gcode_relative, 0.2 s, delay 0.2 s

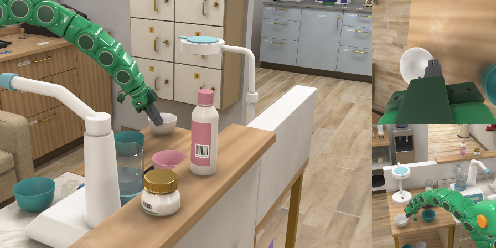R 752 415 67, 42 29 -86, 30 -94 -17, 2. Camera 1594 -903 663, -45 82 -36, 87 49 1

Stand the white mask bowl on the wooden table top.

G91 G1 X0.0 Y0.0 Z0.0 A0.0 B0.0 C0.0 S21.8
